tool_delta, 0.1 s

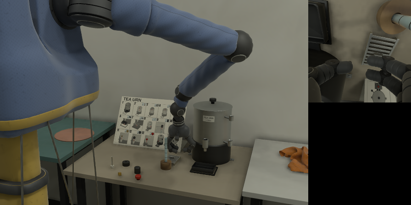R 133 716 1697, 8 96 28, -96 0 28, 25, tips 0 -24 158, 15 23 160, -15 23 160. Base. Camera 779, 0 26 97, 100 1 0

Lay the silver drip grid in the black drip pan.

R498509497495500483500t500500500i500500500m500500500 B500500500
